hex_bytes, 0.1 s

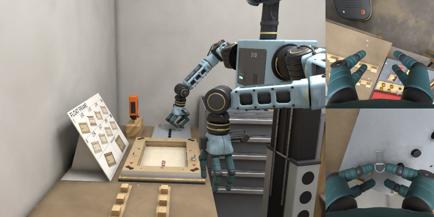R 86 489 1675, -10 98 16, -85 0 -53, 18, tips 19 -17 109, 19 17 110, -19 17 109, -19 -17 109. L 147 367 753, 0 100 0, 24 0 -97, 59, tips 18 38 131, 19 -38 131, -19 -38 131, -19 38 131. Base. Camera 503, 0 22 98, 100 -1 0

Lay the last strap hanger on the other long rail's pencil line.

8027FA8348048097FBD62800800800800800800800800800800800800800800800800800800778800800800800800800800800800800800800800800800
